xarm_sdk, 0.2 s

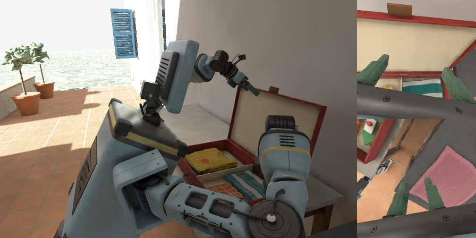R 428 -320 1041, 1 0 -100, 73 -68 1, 30. L 618 75 1267, 74 -14 -66, -21 -98 -2, 98. Base. Camera -34 -797 1480, 30 90 -31, 94 -33 -3
right.set_servo_cartesian([428.0, -319.5, 1040.8, 179.6, -0.4, 47.2])
right.set_gripper_position(234)
left.set_servo_cartesian([617.7, 75.2, 1266.9, -178.0, -48.4, -13.3])
left.set_gripper_position(759)
base.move(0.0, 0.0, 0.0)

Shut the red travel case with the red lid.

right.set_servo_cartesian([428.2, -319.7, 1040.5, 179.6, -0.4, 47.2])
left.set_servo_cartesian([630.3, 84.9, 1285.5, -178.4, -50.9, -9.1])
base.move(0.2, 0.0, 0.0)
